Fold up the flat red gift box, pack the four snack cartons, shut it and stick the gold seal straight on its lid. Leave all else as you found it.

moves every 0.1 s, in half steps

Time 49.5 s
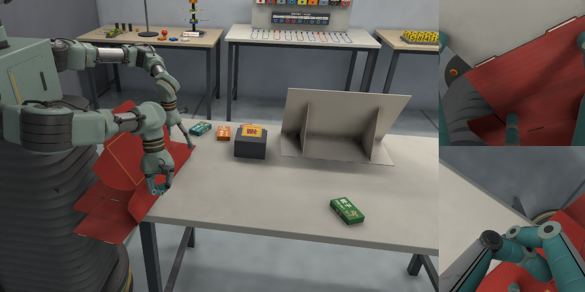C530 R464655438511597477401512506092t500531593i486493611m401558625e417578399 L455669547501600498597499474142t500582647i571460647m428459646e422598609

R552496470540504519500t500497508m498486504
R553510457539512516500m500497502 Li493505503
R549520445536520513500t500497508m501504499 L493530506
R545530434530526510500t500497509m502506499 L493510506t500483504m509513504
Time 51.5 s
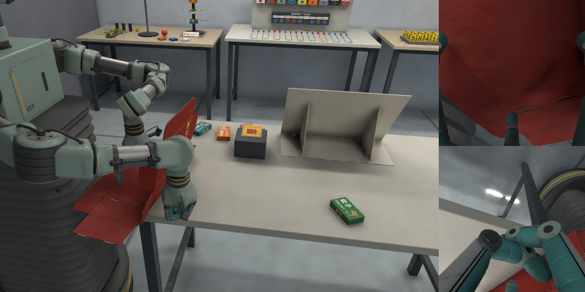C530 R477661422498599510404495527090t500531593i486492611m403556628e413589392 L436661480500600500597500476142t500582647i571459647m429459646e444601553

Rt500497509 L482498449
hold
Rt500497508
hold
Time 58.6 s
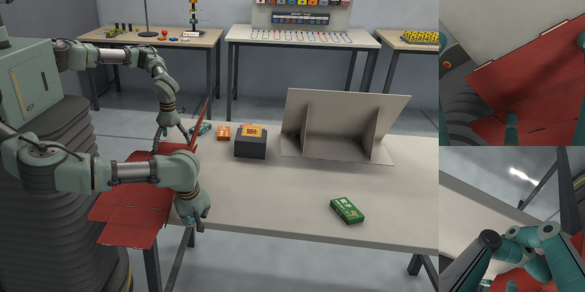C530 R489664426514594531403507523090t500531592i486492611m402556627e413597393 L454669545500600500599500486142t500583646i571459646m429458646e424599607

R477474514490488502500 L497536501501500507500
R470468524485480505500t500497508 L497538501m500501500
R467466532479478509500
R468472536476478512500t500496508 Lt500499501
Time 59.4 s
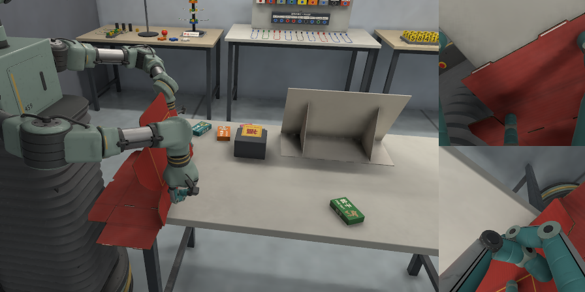C530 R477655436502600505400502502091t500532593i486492611m403556627e417585397 L455670545502600497599498486142t500582647i571459646m429457646e423600608

R464488530462492493500t500496508
R468494526464492487500t500497510 Lm500505501
R472498521466494484500 Lt500498500
R478502517467496480500t500497508 Lm500506501
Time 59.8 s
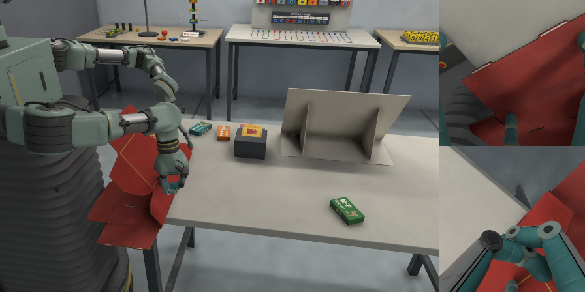C530 R472654439510598484401510497091t500532593i486492611m403556627e418579400 L455670545502600497599498486142t500583646i571459646m428457646e423600608

R481502514467498480500m498502497
R485504509474498485500t500496508
Rt500497510 Lm501507502
Rm498501497
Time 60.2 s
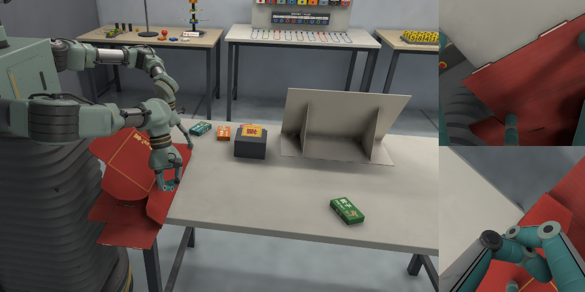C530 R470653440518594472402517494091t500531593i486492611m402557627e420576404 L455670545501600497599498486142t500583646i571459646m428457646e423600608

Rt500497508m497501497 Lt500497502
Lm501508502
Rt500496508
Rt500497509m499500499
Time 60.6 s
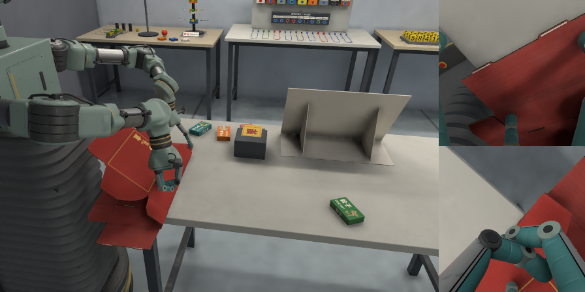C530 R470653440518594472402517494092t500531593i486492611m401557626e420576404 L455670545501600497599498486142t500583646i571459646m428457646e423600608

Rt500497510m500499500 Lm502509503
Rt500497508m501499501 Lt500496502
Rm503498502
R502506501496500498500t500497508m505498504
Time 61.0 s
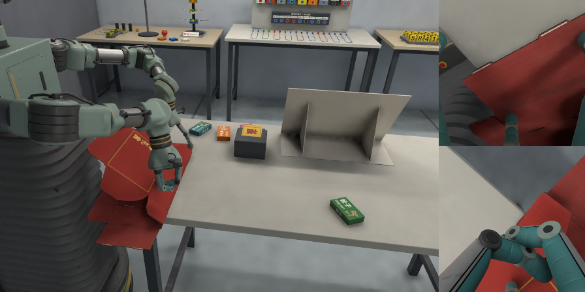C530 R470653440518594472402517494091t500531593i486492610m402556626e420576404 L455670545501600497599498486142t500583646i571459646m428458647e423600608

R500512500494500498500t500497510i496497487m506497505 Lm502509502
R501520498492500494500 Lm502510502
R500528496490500494500t500497508m503497503 Lt500495502m503510502
R500532494490502494500
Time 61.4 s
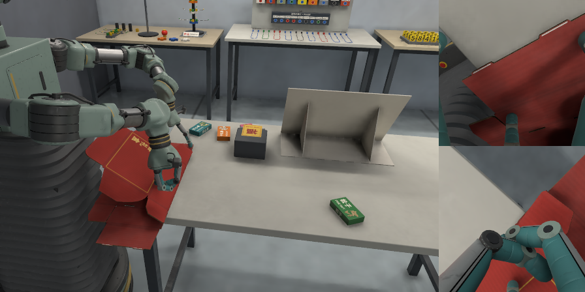C530 R470654441519594472402518493091t500532593i486492611m403558627e420576404 L454670545501600497599498485142t500583646i571459646m428458646e423600608

R500538494487502495500t500496508m501495502
R500542494483502493500t500497509m500494502 Lt500494503
R500546496480500490500m499492502
R500548496479502489500t500497508m499490503 Lm504510503
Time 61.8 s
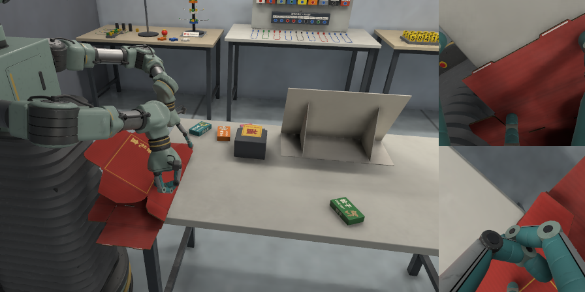C530 R470655440519594473402518493092t500532593i486492611m401558625e420578403 L454670545501600497599498486142t500584646i571459646m428458646e423600608

Rm500488504 Lt500493502
Rt500497508m500488504
Rt500497509
Lt500492503
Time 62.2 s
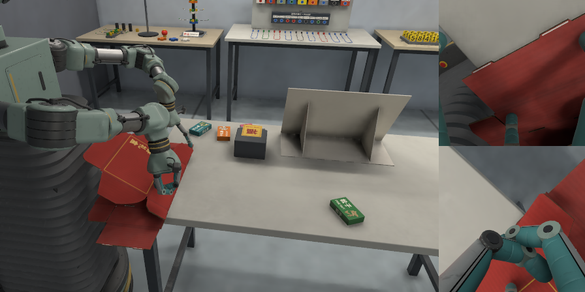C530 R469656440519595475402517492092t500531593i486492611m399557624e419578402 L454670545501600497599499486142t500584646i571459646m428458646e423600608

Rt500497508m502491505
Rm503492505 Lt500491504m504511504
Rt500497508m503493505
Rt500497509m504495505
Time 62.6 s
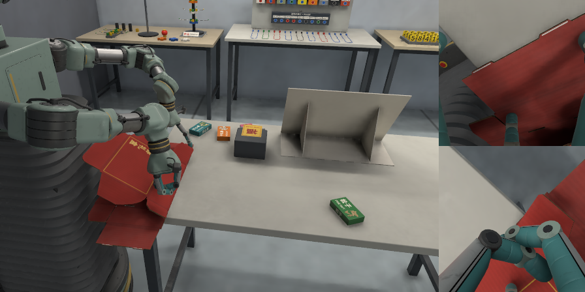C530 R469656440519595474402517492093t500531593i486492611m399557624e419579402 L454669545501600497599498486142t500583646i571459646m428458647e423600608

Rm504495505 Lt500490503
Rt500497508m504495505
Lt500490503m505511503
Rt500496508m503493505 Lm505512503
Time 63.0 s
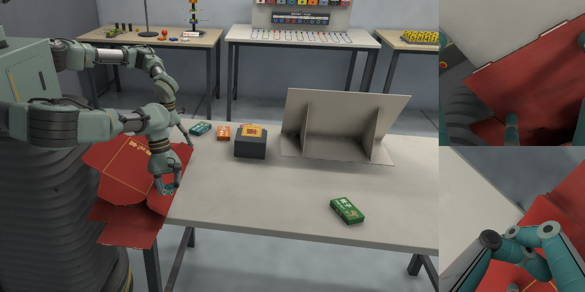C530 R470657440519595474402517493093t500531593i486492611m400560624e420579403 L455670545501600497599498486142t500583646i571459646m428458647e423600608

Rt500497509m502491505
Rm501489505
Rt500497508m500488505 Lt500489504
Rm499487504 Lm506512503
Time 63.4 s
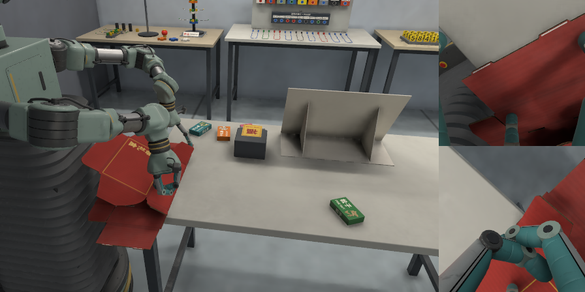C530 R469657440519595473402517492093t500532593i486492611m400559624e420579403 L455670545501600497599498486142t500583646i571459646m428458646e423600608

Rt500497508m499487504
Rt500497509
Lt500488504m506513504
Rt500497508m501490505
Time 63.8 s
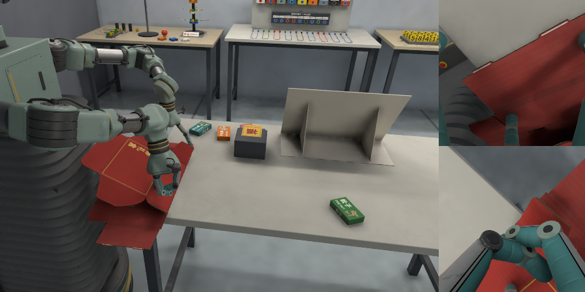C530 R469657440519594473402517491093t500532593i486492611m398557623e420579403 L454670545501600497599498486142t500583646i571459646m428458646e423600608

R504530502m502492505
Rt500497508m503493505 Lm507513504
Rt500497509m505498505 Lt500487504
Rm509504505
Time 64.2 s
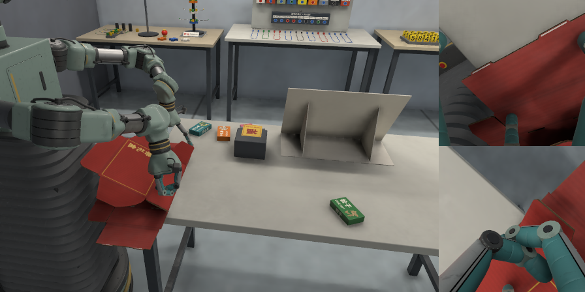C530 R470658441520594471402519493093t500531593i486492611m396553623e420579404 L455670545502600497599498486142t500583646i571459646m428458646e423600608

Rt500497508m511508505 Lm508514505
Rm511508505
Rt500496508m512508504 Lm508515505
Rt500497509m512508504 Lt500487504m509515505
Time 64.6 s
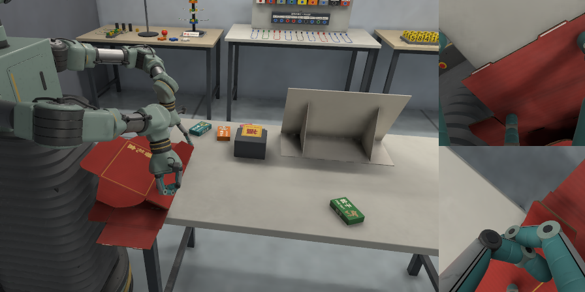C530 R470658441520593470402520496093t500531593i486492611m400559624e421579405 L455670545502600497599498485142t500582646i571459646m428458646e423600608

Rm511506504
Rt500497508m509504505 Li500501501
Rm507501505 Lt500487505
Rt500497508m505497505 Lm510516506
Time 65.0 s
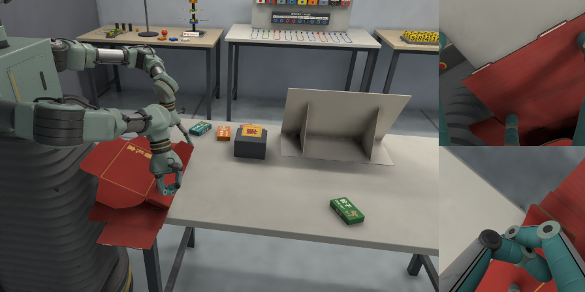C530 R470658441520593469402520497094t500531593i486492611m400561622e421579405 L455670545502600497599498485142t500582647i571458647m428458646e423600608

Rt500497509m504495505
Rm502493505
Rt500497508m502492505 Lm510516505
hold
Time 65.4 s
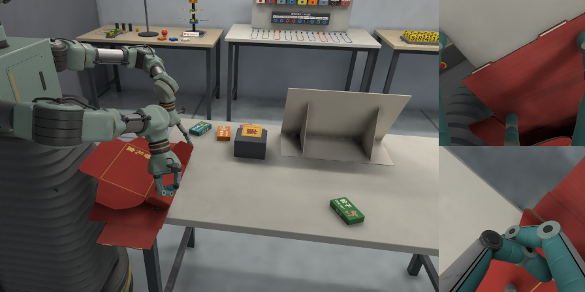C530 R469658441520593469402520495094t500532593i486492611m398556623e421579405 L455669545502600497599498486142t500582647i571459647m428458647e423600608

Rt500497508m505496505 Lt500487504m511517505
R503510493490498498500t500497509m507500505 Lm511517504
R510488487497498501500m509503505
R520474478508498508500t500496508m511507505
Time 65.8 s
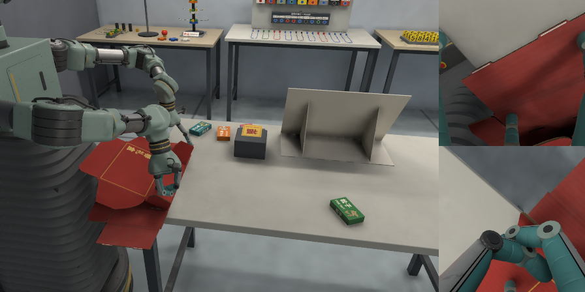C530 R470657440519594470402518495090t500532593i486492611m404555628e420579405 L455670545502600497599498486142t500582647i571459647m428458646e423600608

R530472474520498515500m511509503 Li499501500
R539480473528500520500t500497509m506508500 Lt500488503
R550492469534502523500m499503499
R555504462537508520500m491496496 Lm512517505
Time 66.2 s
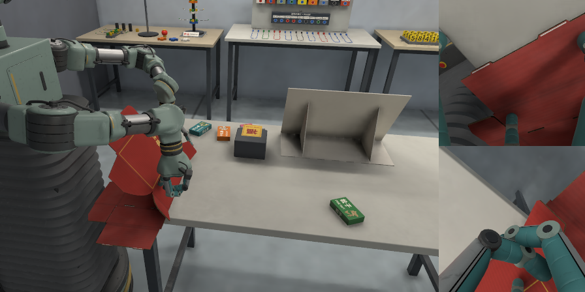C530 R476655436507599486400507497090t500532593i486492611m408563628e419579401 L455670545502600497599498486142t500582646i571459647m428458646e423600608

R558516450536516517500t500497509m492494498
R553528440533524514500t500496508m496494500 L493522501509500510500m512518505
R549536434529530514500m497498498 L490498502508500508500m512518506
R540534441521528511500t500496508 L486474492508500506500
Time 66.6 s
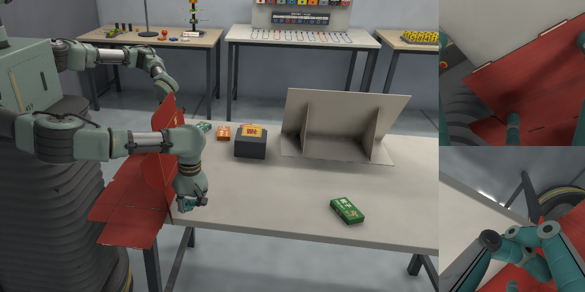C530 R484658428498600503400498509091t500531593i486492611m403557627e420586403 L455669545501600497599499486142t500582646i571459647m428462646e423600608

R522520462513520505500t500497509 L479456472507500503500t500488504
Rm497502496 L474452442m508507503
Rt500497508 L474462407503500499500t500506499i500499500m496491498
L473478383t500510497m491485496
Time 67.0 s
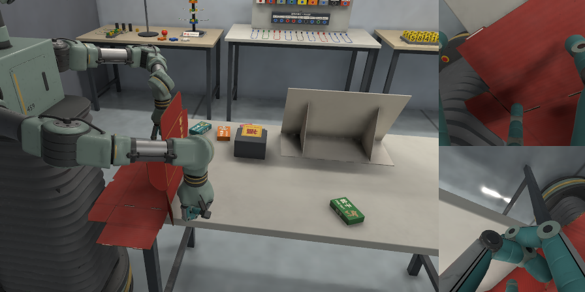C530 R487661423496599510402495518090t500531593i486492611m403556628e420589405 L451663535500600500599500486134t500574650i571459647m437471651e427597603

Rt500497508 L477490369t500510497m490486495
Rt500497510 L477496367m494492497
L477496367m497496498
L477496367
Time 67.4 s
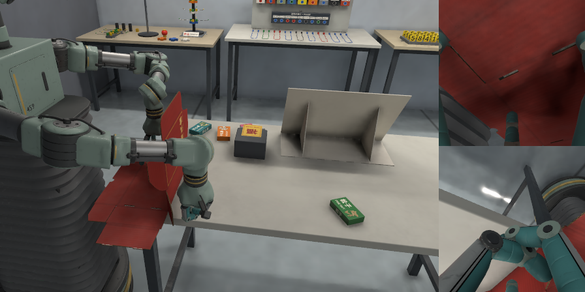C530 R487661423497599509402495518090t500532593i486492611m403556628e420589405 L447662512500600500599500486142t500582647i571459647m430460647e437599584

Rt500496507i495498487 L475494368
L475496368
Rt500497508 L475496368
Rt500497510 L477496369
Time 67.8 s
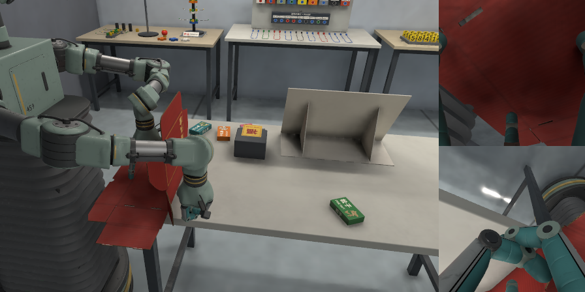C530 R487661423497600509402495518090t500531592i486492611m403556628e420589405 L443662490500600500599500486142t500582647i571459647m429459647e443601563

L477496369
Rt500497508 L480496388
L484496428
Rt500496508
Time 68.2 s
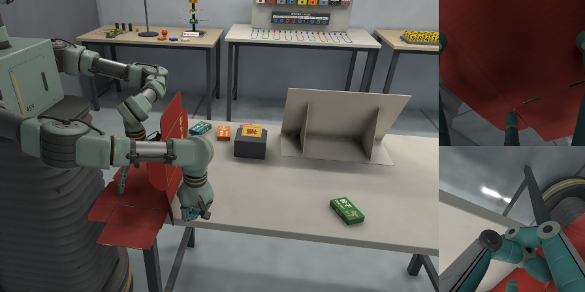C530 R487661423497599510402495518090t500531593i486492610m403556628e420589405 L440661472500600501599500486142t500582647i571459647m429459647e444601543

Rt500497510
hold
Rt500497508
hold
Rt500496508
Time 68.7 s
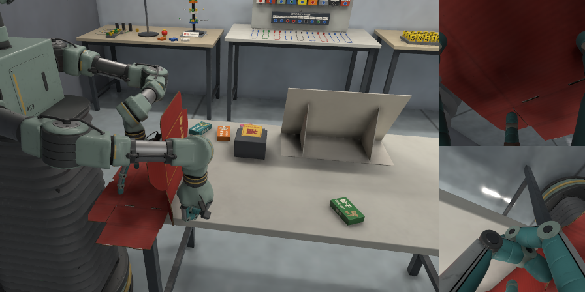C530 R487661423497599509402495518090t500531593i486492611m403556628e420589405 L440661472500600500599500486142t500582647i571459647m429459647e443601542

Rt500497510 L499498502
hold
Rt500497508
L498498504
Rt500496508
Rt500497509
Rt500497510
